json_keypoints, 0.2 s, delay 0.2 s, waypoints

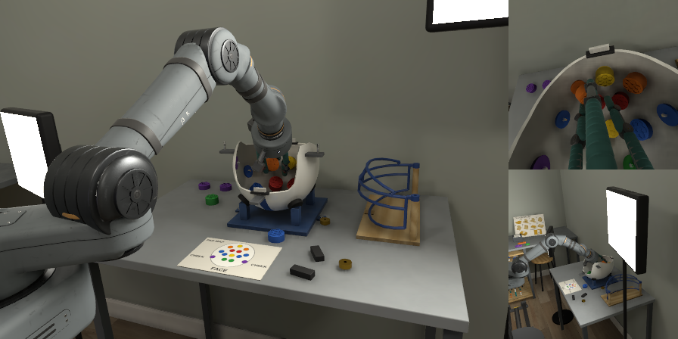R 804 -122 124, 69 21 -69, 49 -84 23, 48. Base. Camera -196 -488 437, 88 38 -29, 38 -92 -7
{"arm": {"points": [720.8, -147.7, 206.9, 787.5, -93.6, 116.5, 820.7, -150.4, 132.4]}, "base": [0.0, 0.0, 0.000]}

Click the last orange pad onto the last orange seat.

{"arm": {"points": [731.3, -135.3, 203.1, 799.2, -83.5, 113.2, 829.9, -135.8, 127.9]}, "base": [0.0, -0.1, -0.001]}
